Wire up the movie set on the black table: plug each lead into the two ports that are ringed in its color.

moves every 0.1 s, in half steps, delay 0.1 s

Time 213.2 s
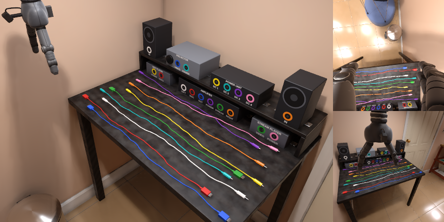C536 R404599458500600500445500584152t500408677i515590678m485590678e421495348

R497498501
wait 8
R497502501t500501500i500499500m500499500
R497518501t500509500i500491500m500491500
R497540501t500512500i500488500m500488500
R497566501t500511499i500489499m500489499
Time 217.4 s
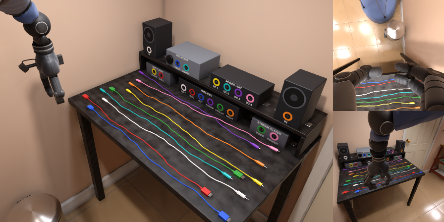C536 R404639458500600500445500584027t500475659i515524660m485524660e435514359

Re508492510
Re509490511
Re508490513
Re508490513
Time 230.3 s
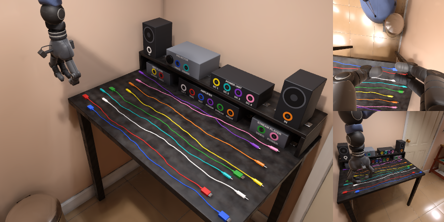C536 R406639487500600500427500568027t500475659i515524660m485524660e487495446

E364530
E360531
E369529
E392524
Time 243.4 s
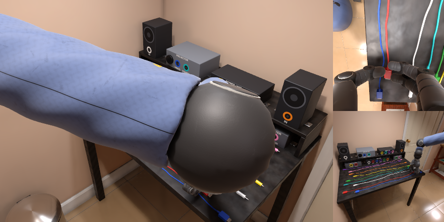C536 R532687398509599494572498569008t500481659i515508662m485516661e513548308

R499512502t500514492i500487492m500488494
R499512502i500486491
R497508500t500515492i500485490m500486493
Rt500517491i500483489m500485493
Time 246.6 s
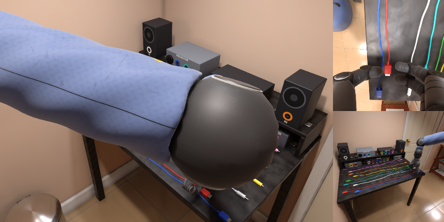C536 R532681398509599494572498569027t500475658i515524660m485524660e513546307

R497472500e500500503
R496486502
hold
hold
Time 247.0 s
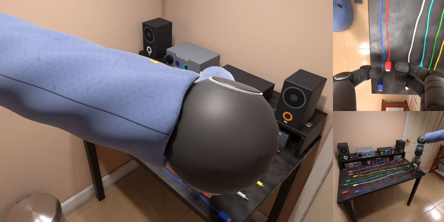C536 R532678398509599494572498569027t500475658i515524660m485524660e513546306

hold
hold
R498512499i500499500m500499500
R501528498
R501542498
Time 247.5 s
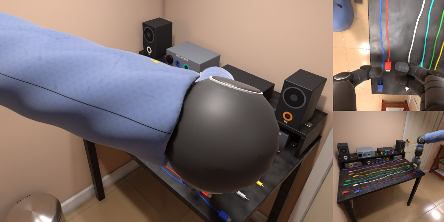C536 R532679398509599494572498569027t500475658i515524660m485524660e513546306

R498546499e505516519
R498536499501498498500e502520514
R498522499
hold
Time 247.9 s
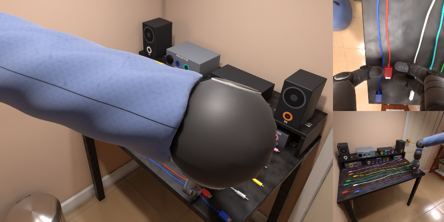C536 R533689398509599494571498570026t500475658i515524660m485523660e514549309

R497500500500500500500
hold
hold
hold
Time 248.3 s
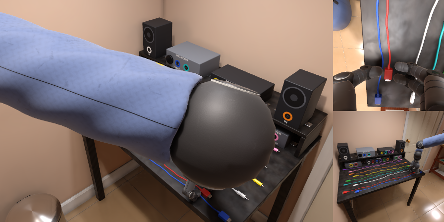C536 R532690398509599494571498570026t500475658i515524660m485523660e514549310

R498500499
R498504499
R497506500
R497496500
Rt500500501
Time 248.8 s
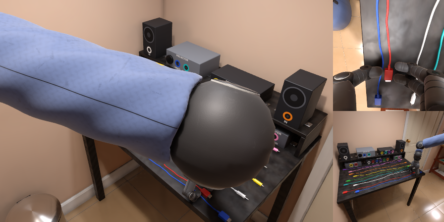C536 R532691398509599494571498570026t500475658i515523660m485523660e514549310

hold
R499498502
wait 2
R497500500
hold
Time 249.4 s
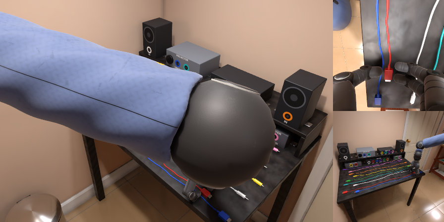C536 R532691398509599494571498570026t500475658i515523660m485523660e514549310

hold
R499500502t500500501
hold
R498500503501500498500
hold
R497500500
hold
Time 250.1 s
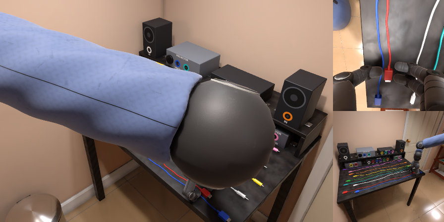C536 R532691398509599494571497570025t500476658i515523660m485523660e514549310

hold
hold
R498500503t500499502
hold
hold
R496500502
hold
hold
Rt500498502
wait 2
Rt500504501i500495500m500495500
Rt500504500
Rt500501500i500495500m500495500
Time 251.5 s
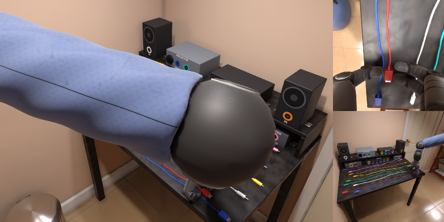C536 R532691398509599494571497570024t500476659i515522660m485522660e514549310

Rt500497500i500495500m500495500
Ri500495500m500501500
Ri500495500m500501500
Ri500495500
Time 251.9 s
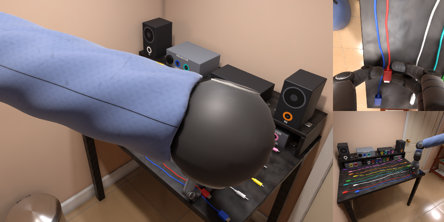C536 R532691399509599495571497570017t500477658i515515660m485518660e514549310

Ri500495500
Ri500495500
Ri500495500
Ri500495500
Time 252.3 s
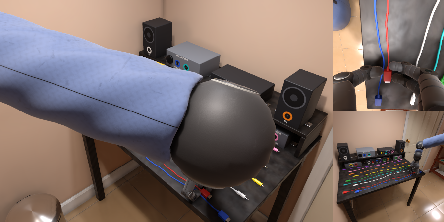C536 R532691398509599495571497570016t500476658i515510660m485519660e514549310

Ri500496500
Ri500496500
Rt500509497i500497498m500495498
Rt500515494i500492495m500490495
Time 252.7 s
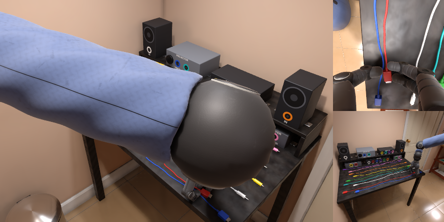C536 R532691398509599495571497570014t500475659i515505660m485519660e514549310

Rt500520490i500489492m500485493
R499494502t500515493i500490495m500488495
R499486502t500512494i500491495m500489495
R497478500t500512494
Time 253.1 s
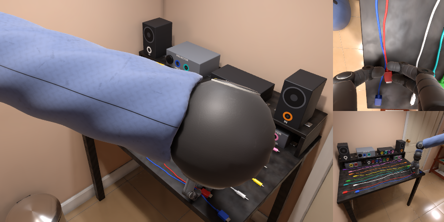C536 R532691398509599495571497570010t500480658i515505659m485518660e514549310

R498472499t500513494m500488495
R498470499
R498472499e498502499
R497480500
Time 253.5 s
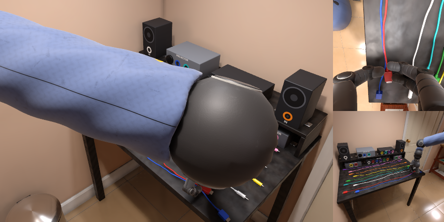C536 R532685398509599495571497570010t500480659i515505660m485519661e513547308

hold
hold
hold
hold
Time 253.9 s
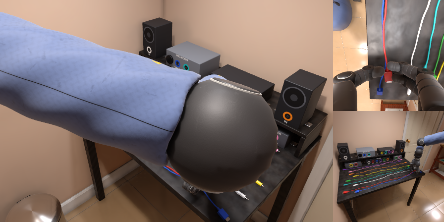C536 R532684398509599495571497570010t500480659i515505660m485519661e513547307

R498478506500498500500
R498460516500494500500
R493450541500486500500e512488527
R489448565500478500500e518490548
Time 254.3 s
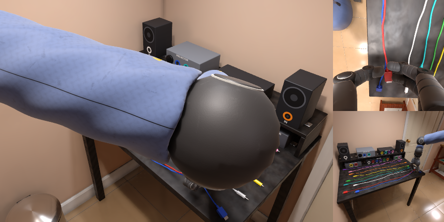C536 R532680400509599495570497571010t500480659i515505660m485519661e514545307

R490454584500474500500t500514493i500489494m500487494e523490564
R490462597500470500500t500513493i500490495e525494578
R489472601501466498500e525490588
R488482603501466498500e523488590
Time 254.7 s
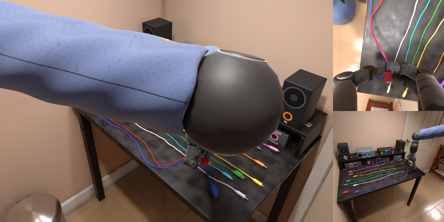C536 R530670417510599498555496584009t500480659i515505660m485519661e518543319

R488490603501466498500i500490494e520494595
R487494604503466500500e516492599
R488496603503466500500t500514493i500489494e513486600
R489496601503466500500e510486594
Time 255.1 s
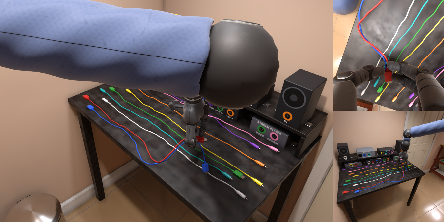C536 R528668443511599502528495596009t500480659i515505660m485519661e523540345

R488496603502466501500i500490494e506486599
R489496601502466501500i500489493e503482597
R488494603503466500500t500515492m500487494e499480598
R487496600503466500500t500516490i500488492m500485493
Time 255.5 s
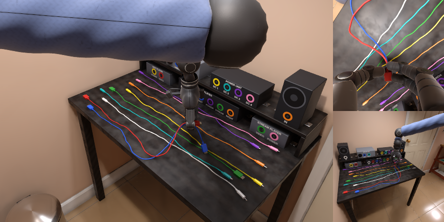C536 R526668466509599505502495600008t500480659i515504660m485517661e523536366

R489496601503466500500t500518489i500487492m500484492
R489496601503466500500t500519489i500486492
R488496603504466501500
R487498600504466501500t500519488i500486491m500483491
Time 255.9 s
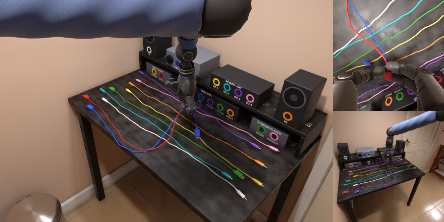C536 R524669487507599508479494598007t500481660i515503660m485517661e522533382

R489504598503466500500
R490510599503466500500
R489520598502466501500e458492617
R491530589502470501500e454498619
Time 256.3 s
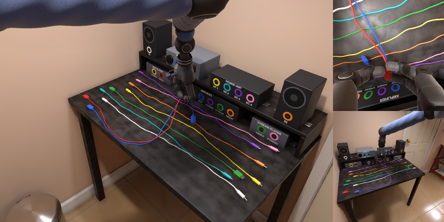C536 R521671512503599511451492587007t500481660i515503660m485517661e514531410

R496538573503476500500e456512601
R500548546503484500500e463526573
R501540521
R502526504
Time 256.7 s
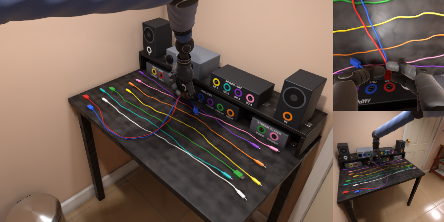C536 R520681527500599511438491578007t500481660i515503660m485517661e506534426

R502514497e493526512
R500506497501500498500t500516490i500489493m500485493e493522505
Rt500515491i500490494m500487494
hold
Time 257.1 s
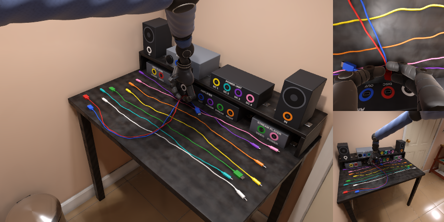C536 R521685527501599512438491578007t500481660i515503660m485517661e506536426

hold
hold
hold
hold
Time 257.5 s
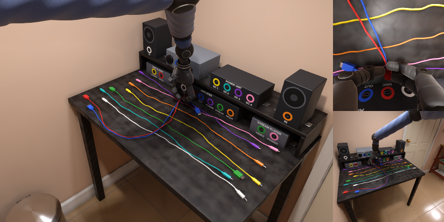C536 R521685528501599512438491578007t500481660i515503661m485517661e506536426

R498496496
R499494494
hold
hold
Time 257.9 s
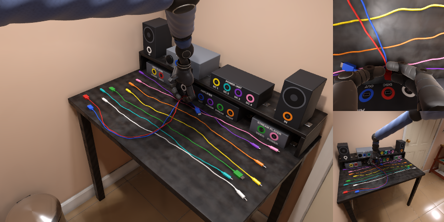C536 R521685527501599512438491578007t500481660i515503661m485517661e506536426

hold
hold
hold
hold
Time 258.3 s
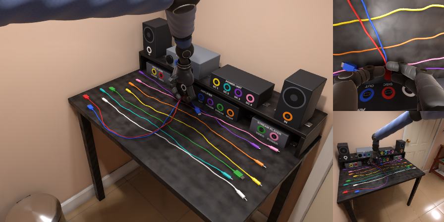C536 R521685527501599512438491578007t500481660i515503661m485517661e506536425

hold
R504492501503498500500
R511486506506498499500
R514484508506498499500
R513486510506498499500
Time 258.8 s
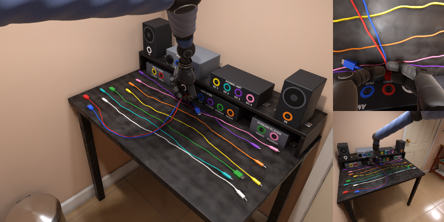C536 R523683529501599515437489577007t500481660i515503661m485517661e507536424

R510486510506496499500
R511488509
R508492506503498500500
R503498502
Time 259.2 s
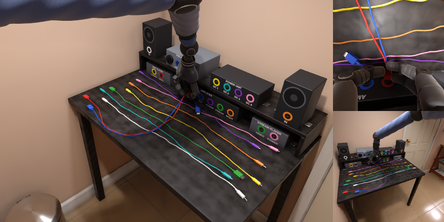C536 R526682531501599517435487575007t500481660i515503661m485517661e507536424

R500500500501500498500i500489493m500486493
R502502501t500517489i500488492m500485492
R503502502t500519488i500486491m500483491e492518514
R503502502t500520488e493522512
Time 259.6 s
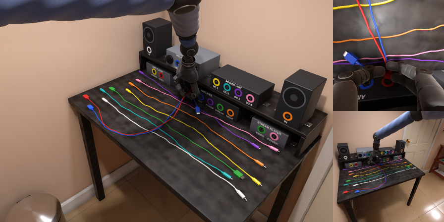C536 R526682531501598518435487575006t500480661i515503660m485516660e507536424

R500498500t500518489i500490494m500487495e494516508
R500494500
R501492498t500519487m500488496
R500492500
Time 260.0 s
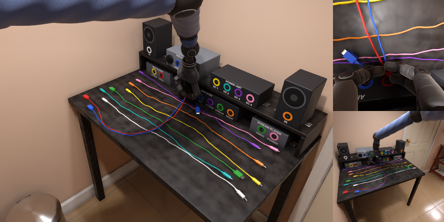C536 R527683532501598518435487575004t500480663i515499658m485513659e507538424

Rt500520486m500487495
Ri500493495
Rt500521486
Rt500522485i500492495m500486495
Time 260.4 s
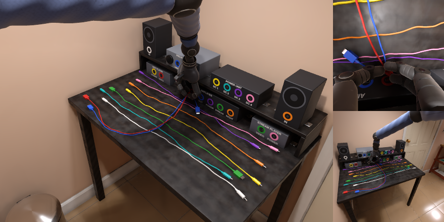C536 R527683532501598518435487575003t500480663i515499658m485513659e507538424

Ri500492494m500485494
Rt500522484i500491494
hold
R498494499
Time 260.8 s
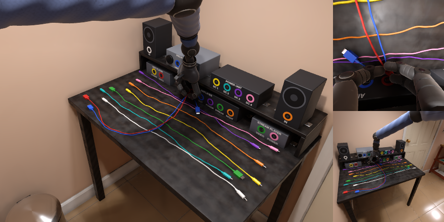C536 R527683532501598518435487575003t500480663i515499658m485514659e507538424

hold
hold
R495496493
R489496489
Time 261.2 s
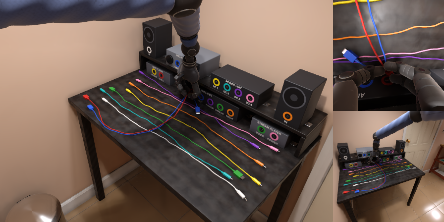C536 R527683532501598518435487575003t500480663i515498658m485514659e507538424

R487496484
R487494487
R492494491
hold
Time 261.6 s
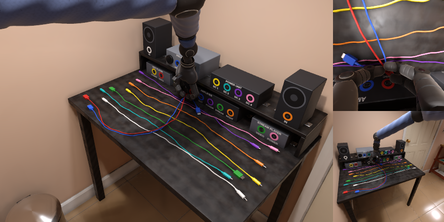C536 R525682530501598518435487575003t500480663i515498658m485513659e508538421

hold
R495496496
R486492482500502500500
R477486464500506500500
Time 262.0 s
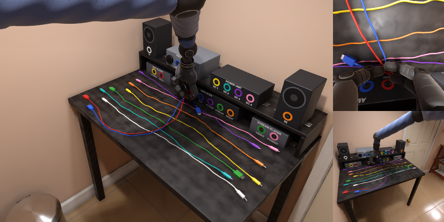C536 R523682528501598518436487576003t500480663i515498658m485513659e509537420

R480472441500514500500
R485462422498522499500
R493458408497528500500
R497462403497532500500
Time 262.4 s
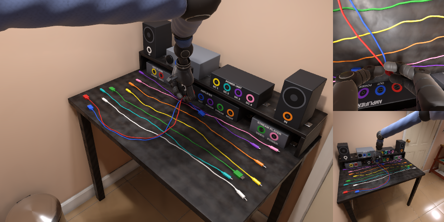C536 R520677516504598517445488583003t500480663i515498658m485513659e514535408

R501472402497536500500
R501480402496536502500
R503490400496536502500
R501494399497536500500
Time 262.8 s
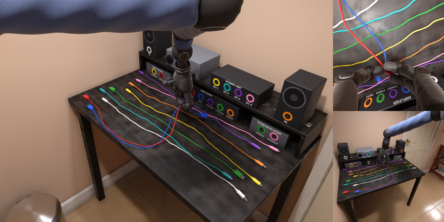C536 R521671492509599513473490596003t500480663i515498658m485513659e521533384

R501496399497536500500
R500496400496536502500e505502435
R501498402496536502500e505506435
R501498402496534502500e504506434
